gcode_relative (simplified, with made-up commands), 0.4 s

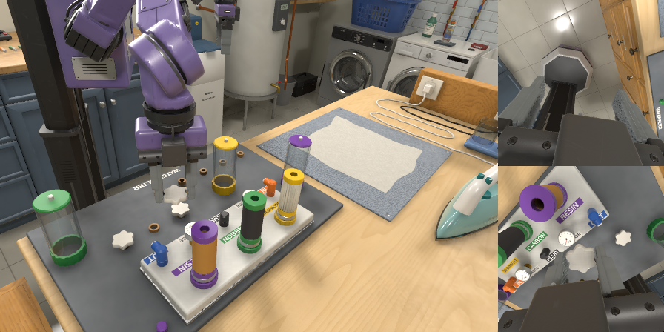R 243 -703 177, 0 1 -100, -100 -5 0, 40. L 417 -74 247, 0 0 -100, 0 -100 0, 94. Base. Camera 244 -1114 509, 23 79 -56, 97 -22 8

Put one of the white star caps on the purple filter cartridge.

T1 G91 G1 X27.7 Y-49.9 Z15.0 A0.0 B0.0 C0.0 S33.7
